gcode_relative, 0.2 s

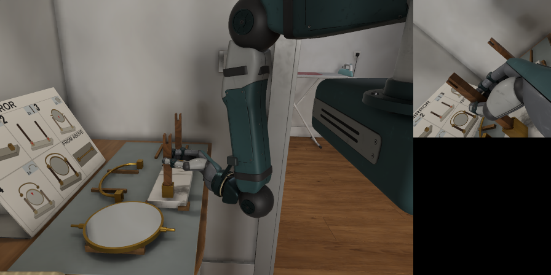R 339 462 141, -5 99 12, 100 4 6, 13, tips 15 32 124, 21 60 125, 4 59 125. Base. Camera -294 343 417, 94 4 -33, 5 -100 2

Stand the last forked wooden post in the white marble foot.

G91 G1 X0.0 Y0.0 Z0.0 A0.0 B0.0 C0.0 S32.2
M100 (thumb) 0.0 -10.6 0.2
M100 (index) 0.2 9.8 0.1
M100 (middle) -0.2 11.6 0.2
